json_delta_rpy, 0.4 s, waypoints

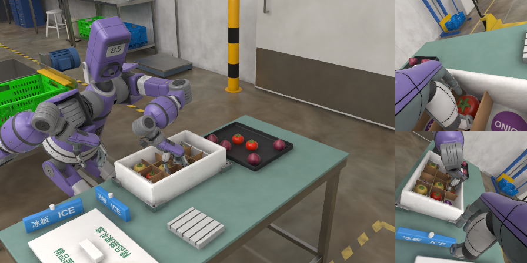R 359 -391 233, 0 1 -100, 62 78 0, 32, tips 15 23 124, 21 70 126, 4 70 126, -13 70 122. L 509 -109 68, 6 -5 -100, -87 -49 -3, 28, tips 15 -18 124, 15 -77 125, 6 -45 63, -10 -43 55. Base. Camera 1194 -1212 905, -42 79 -46, 89 45 -4

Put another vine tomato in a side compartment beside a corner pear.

{"right": {"position": {"x": -0.2, "y": -0.2, "z": 0.0}, "thumb": {"thumb_x": 0.1, "thumb_y": 0.0, "thumb_z": 0.0}, "index": {"index_x": 0.0, "index_y": 0.1, "index_z": 0.0}, "middle": {"middle_x": 0.0, "middle_y": 0.1, "middle_z": 0.0}, "ring": {"ring_x": 0.0, "ring_y": 0.1, "ring_z": 0.0}}, "left": {"position": {"x": -11.5, "y": -5.9, "z": 34.8}, "rotation": {"roll": 0.7, "pitch": -0.3, "yaw": -11.7}, "grip": 0.33, "thumb": {"thumb_x": 0.8, "thumb_y": 3.0, "thumb_z": 0.0}, "index": {"index_x": -0.5, "index_y": -1.5, "index_z": 0.0}, "middle": {"middle_x": 0.0, "middle_y": 2.2, "middle_z": 8.0}, "ring": {"ring_x": 0.0, "ring_y": 1.2, "ring_z": 5.4}}, "base": {"forward": -0.1, "left": -0.2, "turn_left": 0.0}}
